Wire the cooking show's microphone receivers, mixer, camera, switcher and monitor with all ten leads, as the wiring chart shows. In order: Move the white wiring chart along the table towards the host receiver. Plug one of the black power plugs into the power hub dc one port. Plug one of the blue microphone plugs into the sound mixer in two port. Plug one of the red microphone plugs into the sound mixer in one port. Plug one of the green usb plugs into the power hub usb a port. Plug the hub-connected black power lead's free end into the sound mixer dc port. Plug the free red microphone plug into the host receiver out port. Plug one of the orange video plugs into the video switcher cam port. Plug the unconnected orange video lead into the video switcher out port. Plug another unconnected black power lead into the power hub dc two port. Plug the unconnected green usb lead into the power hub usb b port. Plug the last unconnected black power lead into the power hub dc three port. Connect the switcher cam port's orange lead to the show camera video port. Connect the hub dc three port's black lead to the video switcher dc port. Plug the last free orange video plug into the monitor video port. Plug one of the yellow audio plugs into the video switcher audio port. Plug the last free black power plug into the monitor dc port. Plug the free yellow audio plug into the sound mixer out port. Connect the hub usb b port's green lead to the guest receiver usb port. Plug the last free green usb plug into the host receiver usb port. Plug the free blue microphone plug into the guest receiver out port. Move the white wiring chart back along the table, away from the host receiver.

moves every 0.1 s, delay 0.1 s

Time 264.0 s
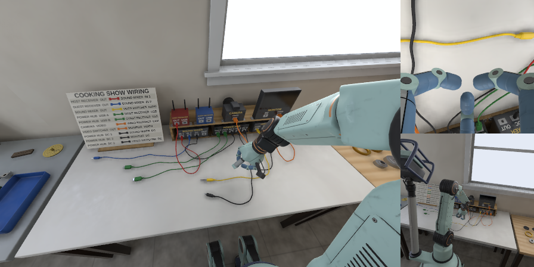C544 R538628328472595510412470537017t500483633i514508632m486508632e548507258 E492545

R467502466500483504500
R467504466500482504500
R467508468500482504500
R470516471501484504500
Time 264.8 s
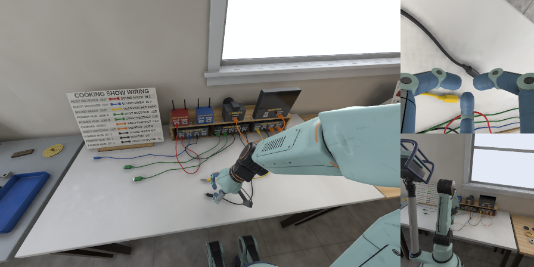C544 R514638304462592497408462494017t500483633i514508632m486508632e546508260 E492545

R500504500500499501500
hold
hold
Rt500507503
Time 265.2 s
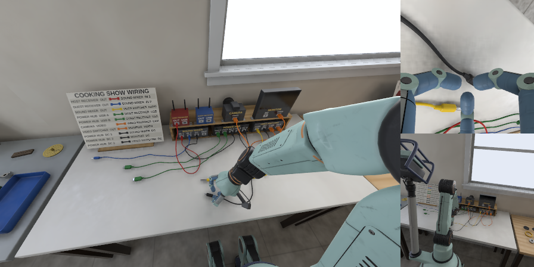C544 R514640304461592496408461492017t500483633i514508632m486508632e546508261 E492545

Rt500509503
Rt500514495
Rt500517490
Rt500517489
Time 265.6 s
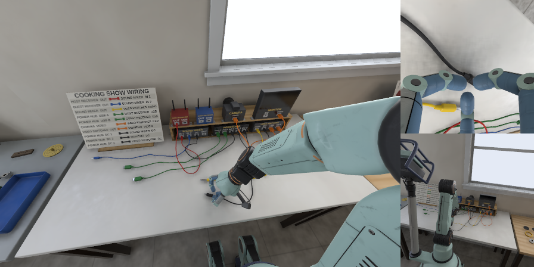C544 R514640304461592496408461492009t500495632i514508632m486508632e546508261 E492545

Rt500515488
Rt500514487
Rt500513486
Rt500512485
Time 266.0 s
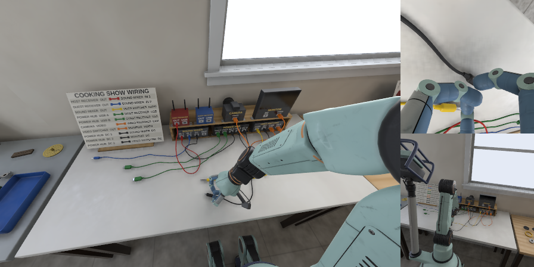C544 R514640304461592496408461492016t500515617i514508632m486508632e546508261 E492545

Rt500511486
hold
hold
R500501500
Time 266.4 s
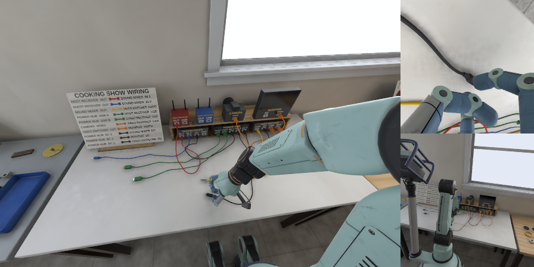C544 R514640304461592496408461492024t500527602i514508632m486508632e546508261 E492545

R500502499
R500504499500501500500
R500504500t500500501
R500504500
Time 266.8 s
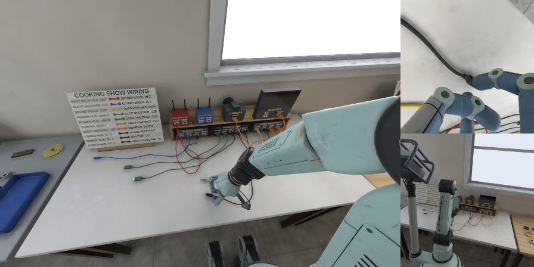C544 R514641303461592497408461493025t500528601i514508632m486508632e546508262 E492545

R500504500501501500500
R500505500t500500501
R500505500t500500498
R500505500t500500497
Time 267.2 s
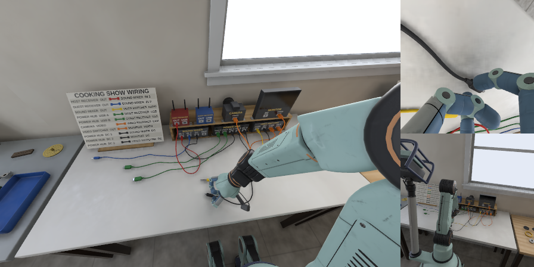C544 R514643303461592498408461494025t500528602i514508632m486508632e546509264 E492545

R500506500
R500506500
R500505500
R500505500t500500501
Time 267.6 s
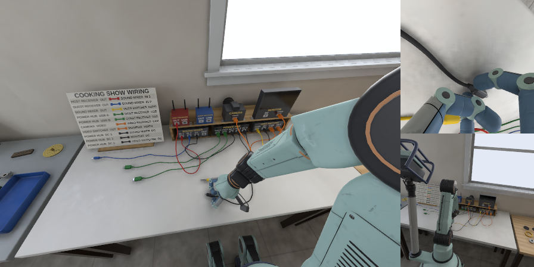C544 R514646303461592498408461493025t500528599i514509632m486508632e545510267 E492545

R500500500t500500502
hold
Rt500500502
hold
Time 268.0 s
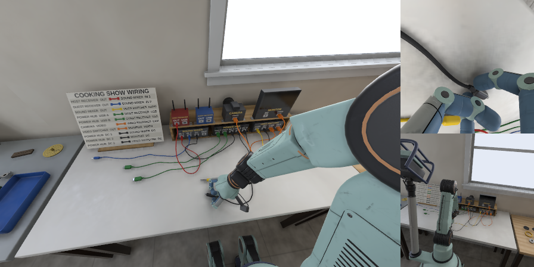C544 R514646303461592498408461493025t500528601i514509632m486508632e545510267 E492545

Rt500500498
hold
hold
R500499500
hold
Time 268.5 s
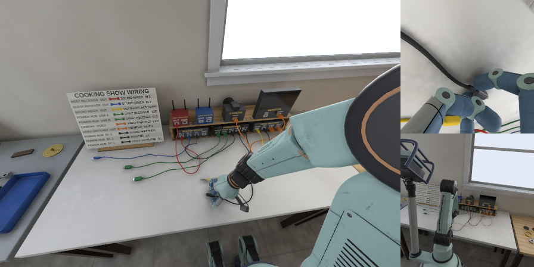C544 R514646303461592498408461494025t500528599i514509632m486508632e545510266 E492545

R500499500t500500501
hold
Rt500500502
Rt500500502
Ri494496501m506496501
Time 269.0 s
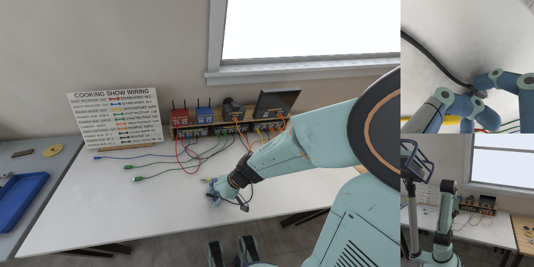C544 R514646303461592498408461493025t500528601i514508632m486508632e545510266 E492545

Rt500500498i493496500m507496500
Ri492495496m509495496
Ri490494493m510495493
Ri490496493m510495492
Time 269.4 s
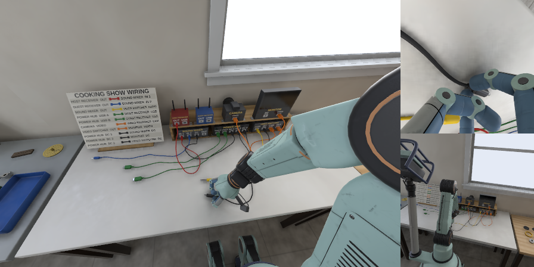C544 R514645303461592498408461493019t500528599i511504632m489505633e545510266 E492545

hold
Rt500500501i491500496
Ri492501496
Rt500500502
Rt500500502i493502496
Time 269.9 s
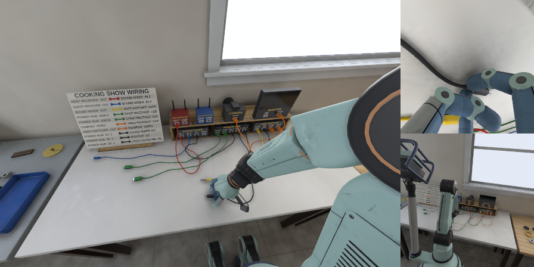C544 R514645303461592498408461493018t500528600i510502631m489504633e545510266 E492545

hold
hold
R501488500
R502474502499501500500
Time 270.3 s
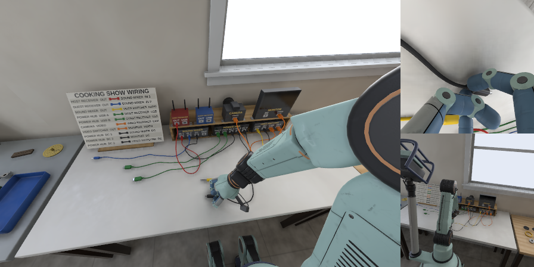C544 R514643303461592498408461494015t500528602i509504631m492503630e546509264 E492545

R506463506499504499500t500500498
R511457510499506498500
R517457514499509497500t500500499
R523461518498512497500t500500501
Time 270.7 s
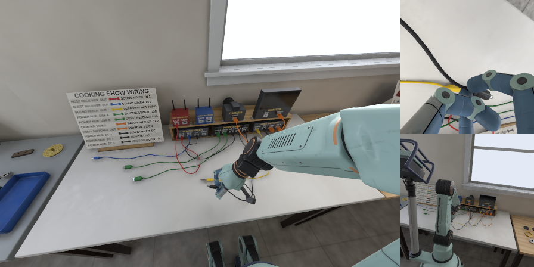C544 R519626308463593500407463503015t500528600i509504631m492503630e548505247 E492545

R528470521498515497500
R532478523498517497500t500500502m506499496
R535485523499517497500
R536489522499517496500
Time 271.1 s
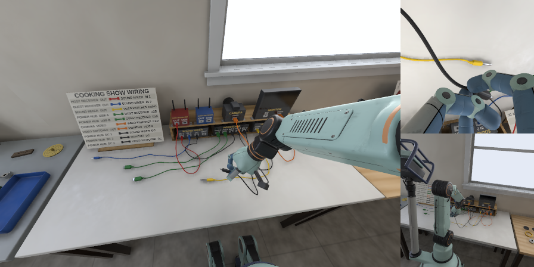C544 R533615317468594506409467526015t500528602i509504631m492503630e547504243 E492545

R535492522499518497500
R536494522500518497500
R536495522500517497500
R535494522500518498500
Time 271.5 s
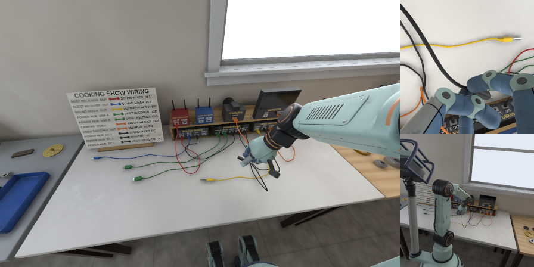C544 R549612327474596513418471549015t500528602i509504631m492503630e547505247 E492545

R535494522501518498500
R535494521501517498500
R536495522501518499500
R535495523502518499500
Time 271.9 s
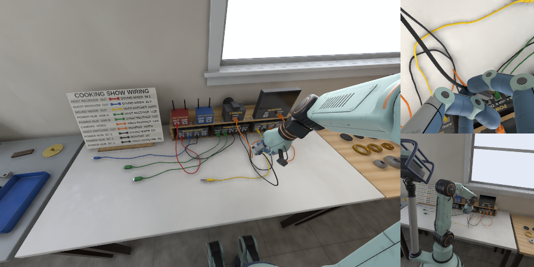C544 R565609337480596520434472570015t500528602i509504631m492503630e549506254 E492545

R534495523502518499500
R533495525502518500500
R531496528503517500500
R530497531503517500500
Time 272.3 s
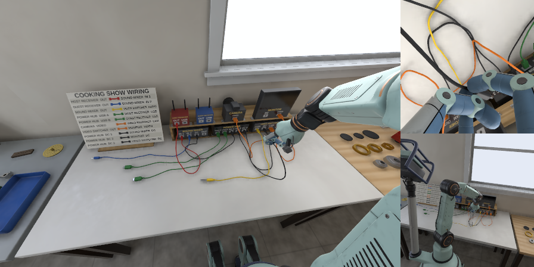C544 R580607348486595527455469584015t500528602i509504631m492503630e553508261 E492545

R526499535503518501500
R521502540503517501500
R514505545503515501500
R507508548503512501500
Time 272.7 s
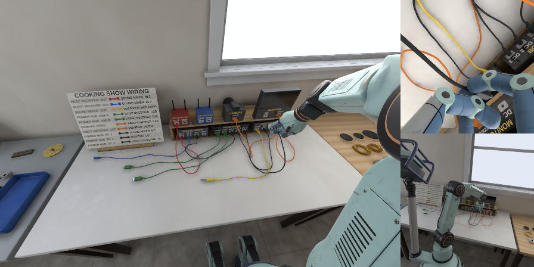C544 R589608365492594533478466591015t500528602i509504631m492503630e559513273 E492545

R504510548503509501500
R504511543503507501500
R504510534
R503508523501502500500
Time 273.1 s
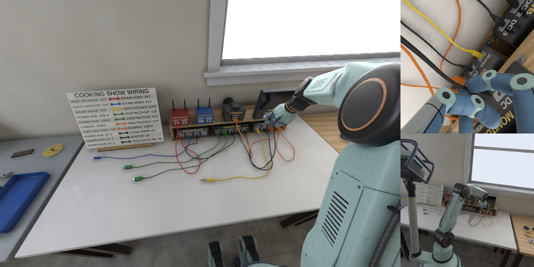C544 R592612384494593536488463592015t500528602i509504631m492503630e563522286 E492545

R501505511
hold
hold
R500499500501500500500
